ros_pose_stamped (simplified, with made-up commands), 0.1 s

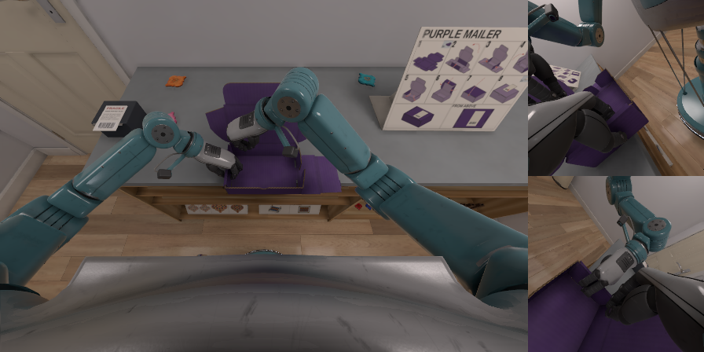R 453 48 879, 22 -1 -97, 7 100 0, 0, tips 15 40 125, 21 52 125, 4 50 125. L 407 112 793, 0 -4 -100, -1 100 -4, 5, tips 16 -39 123, 22 -58 125, 5 -59 123. Base. Head 0 63. Camera 156 0 1280, 45 0 -89, 0 -100 0
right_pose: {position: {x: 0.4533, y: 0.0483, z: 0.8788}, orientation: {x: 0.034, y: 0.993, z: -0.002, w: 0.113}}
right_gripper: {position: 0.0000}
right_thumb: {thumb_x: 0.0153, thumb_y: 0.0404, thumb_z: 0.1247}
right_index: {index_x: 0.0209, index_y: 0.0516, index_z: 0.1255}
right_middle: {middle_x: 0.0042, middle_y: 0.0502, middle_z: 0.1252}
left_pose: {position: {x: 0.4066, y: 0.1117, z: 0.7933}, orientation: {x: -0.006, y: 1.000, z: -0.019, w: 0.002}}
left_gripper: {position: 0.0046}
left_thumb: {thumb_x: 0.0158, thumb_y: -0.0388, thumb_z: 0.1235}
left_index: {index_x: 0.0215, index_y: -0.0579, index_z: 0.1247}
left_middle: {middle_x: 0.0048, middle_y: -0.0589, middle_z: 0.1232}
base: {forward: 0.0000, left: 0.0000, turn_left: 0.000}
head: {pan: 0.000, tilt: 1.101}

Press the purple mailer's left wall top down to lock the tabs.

right_pose: {position: {x: 0.4549, y: 0.0874, z: 0.8744}, orientation: {x: 0.043, y: 0.998, z: -0.001, w: 0.039}}
right_thumb: {thumb_x: 0.0163, thumb_y: 0.0564, thumb_z: 0.1177}
right_index: {index_x: 0.0199, index_y: 0.0396, index_z: 0.1205}
right_middle: {middle_x: 0.0042, middle_y: 0.0452, middle_z: 0.1222}
left_pose: {position: {x: 0.4065, y: 0.1124, z: 0.7919}, orientation: {x: -0.006, y: 1.000, z: -0.019, w: 0.002}}
left_gripper: {position: 0.0000}
left_thumb: {thumb_x: 0.0172, thumb_y: -0.0520, thumb_z: 0.1189}
left_index: {index_x: 0.0202, index_y: -0.0490, index_z: 0.1210}
left_middle: {middle_x: 0.0049, middle_y: -0.0542, middle_z: 0.1212}
base: {forward: 0.0000, left: 0.0002, turn_left: 0.000}
